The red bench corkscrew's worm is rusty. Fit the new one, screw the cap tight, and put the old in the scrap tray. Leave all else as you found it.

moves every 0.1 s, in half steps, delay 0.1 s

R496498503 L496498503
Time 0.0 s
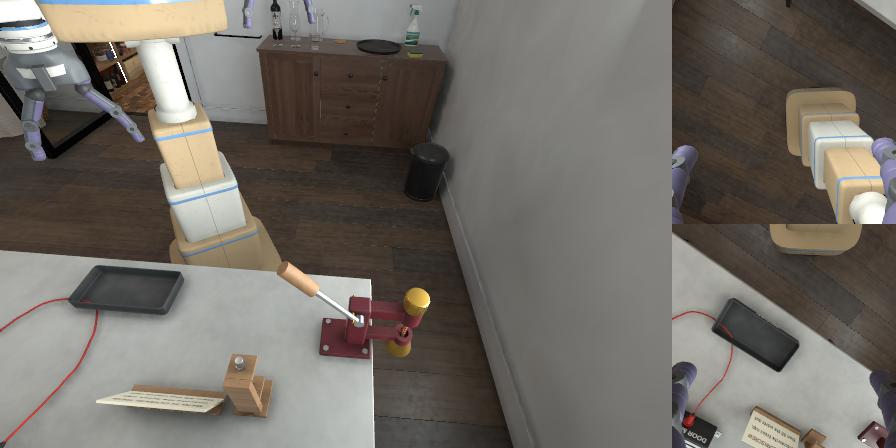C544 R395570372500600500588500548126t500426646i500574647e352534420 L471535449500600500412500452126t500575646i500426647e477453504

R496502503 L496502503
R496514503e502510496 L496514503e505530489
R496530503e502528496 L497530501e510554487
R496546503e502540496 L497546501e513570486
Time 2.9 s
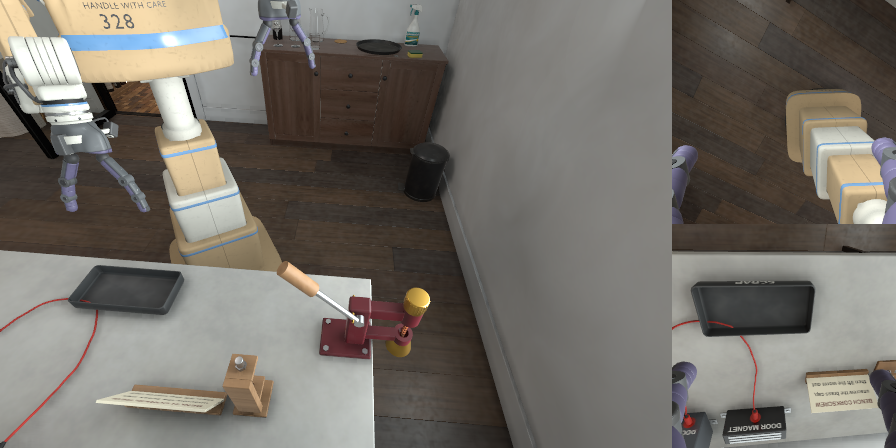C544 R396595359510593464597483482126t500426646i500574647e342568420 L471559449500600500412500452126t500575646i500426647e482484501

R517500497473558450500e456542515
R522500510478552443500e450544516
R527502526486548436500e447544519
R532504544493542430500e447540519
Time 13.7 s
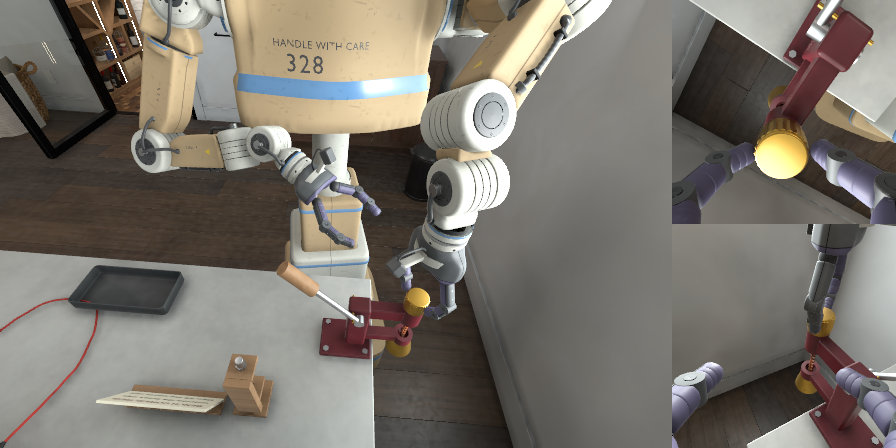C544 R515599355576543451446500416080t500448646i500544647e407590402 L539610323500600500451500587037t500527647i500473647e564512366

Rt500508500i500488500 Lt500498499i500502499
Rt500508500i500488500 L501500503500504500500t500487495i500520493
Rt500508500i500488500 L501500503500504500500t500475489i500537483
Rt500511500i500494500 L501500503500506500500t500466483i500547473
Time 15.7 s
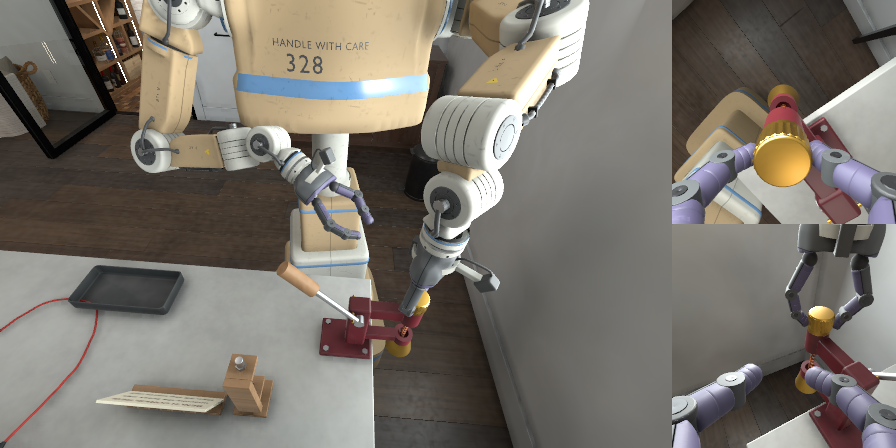C544 R515599355576543451446500416032t500475646i500524647e407590402 L538611323500600500456500410031t500524645i500476646e567523365

L507494503500386500500e499502502
L507494503500388500500e497502501
L508492506501388498500e493498501
L508492506501386498500e493498501
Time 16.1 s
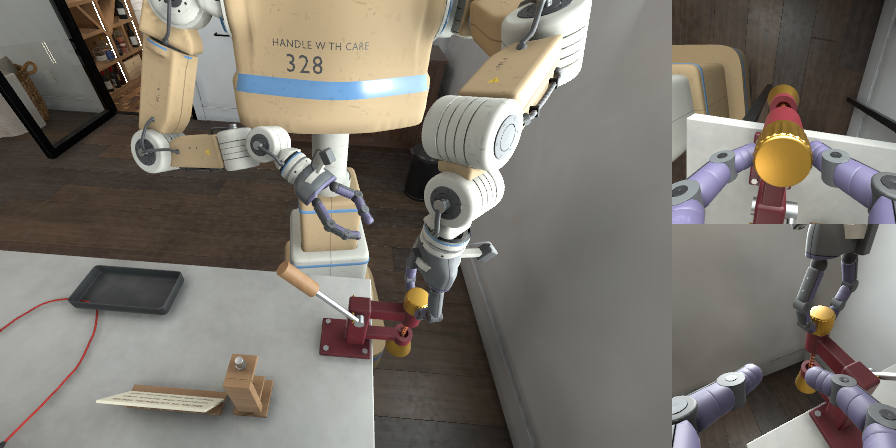C544 R515599355576543451446500416032t500475646i500524647e407590402 L538611323499600500532500405031t500524645i500476646e567523365

L506492507500388500500e499500502
L506492507500388500500e497498501
L505492509500388500500e497494501
L505492509500386500500e496496498
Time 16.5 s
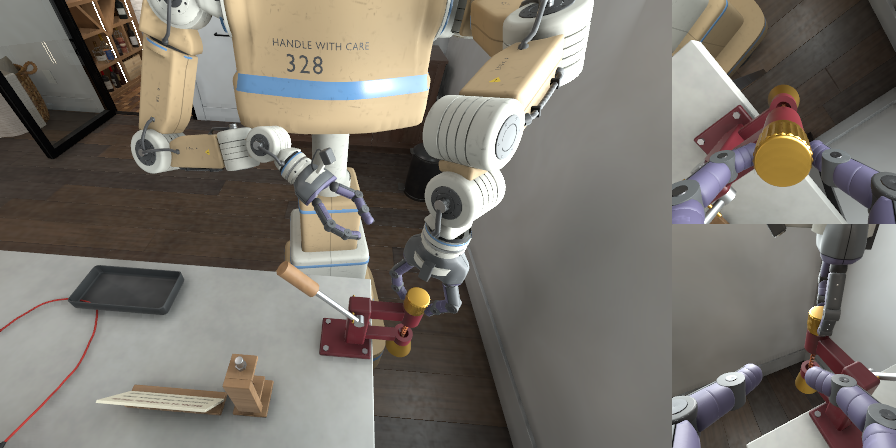C544 R515599355576543451446500416032t500475646i500524647e407590403 L539611322500600500589500455031t500523645i500476646e567522365

R499498502e499498493 L503492508500386500500e496500500
R497498501e496500489 L503492508502386501500e493502501
R493500497e492502483 L503492508500386500500e493500501
R491496491e490490484 L501490507500388500500e493498501
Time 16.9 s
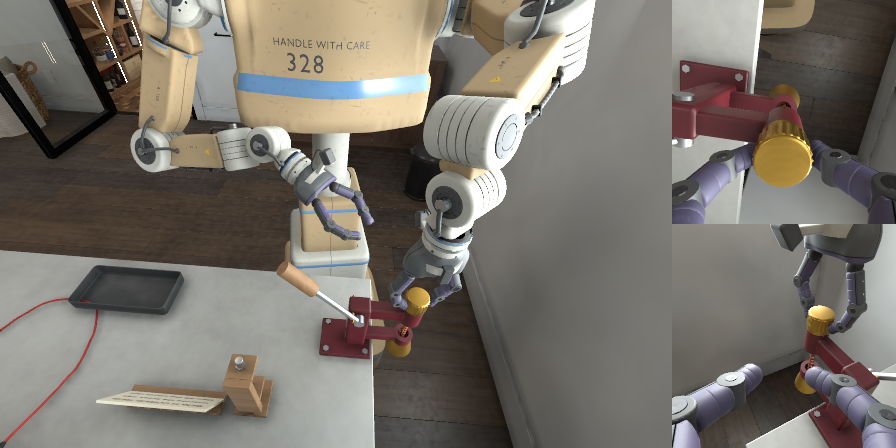C544 R515599355576543451446500416032t500475646i500524647e406589402 L539611322500600500595500532031t500523645i500476646e568522365

R486498487500502500500e486488482 L501490507500386500500e493500501
R483496485 L499490506502386501500e490500502
R481496484e482486483 L499490506500388500500e493498501
R481498484500502500500e484484488 L499490506500388500500e496504500
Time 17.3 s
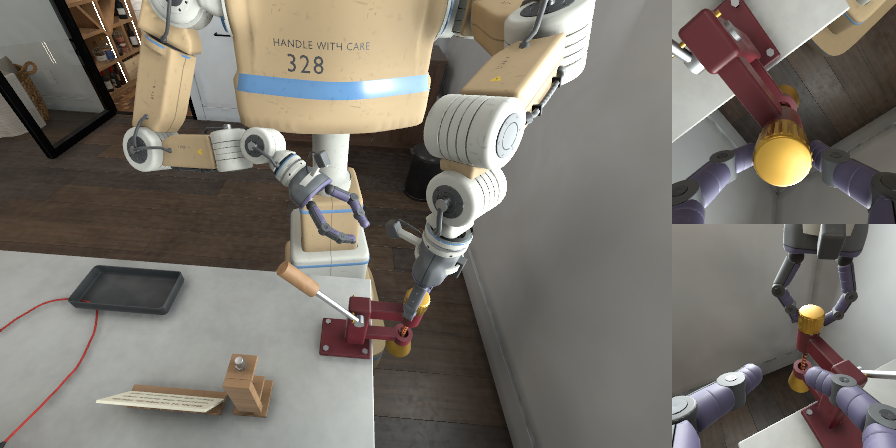C544 R511599352576543450445500416032t500475646i500524647e403588399 L539611323500600500544500590031t500523645i500476646e567522365

R484496486e485480489 L498490504499386502500e496510500
R487500490 L498490504499392502500
R492498494 L498490504500400500500
R494498495 L499490502500414500500
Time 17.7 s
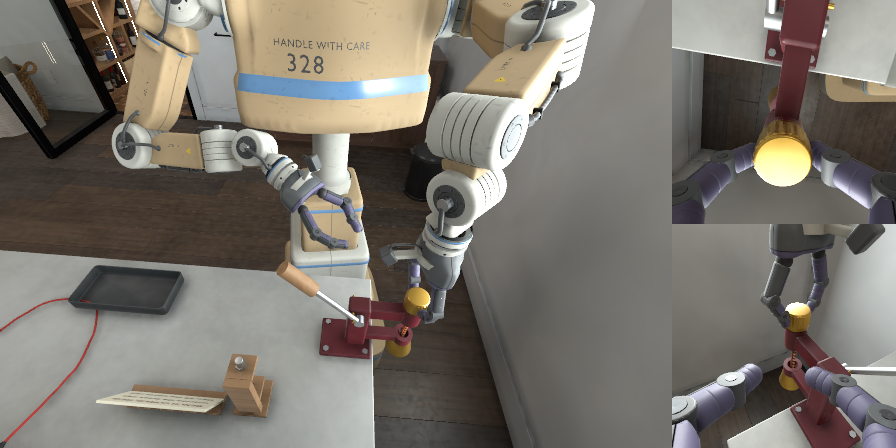C544 R508599348575543450444500417032t500475646i500524647e400585398 L539611323500600500469500595031t500524645i500476646e568525365

L499490502500446500500
hold
hold
hold
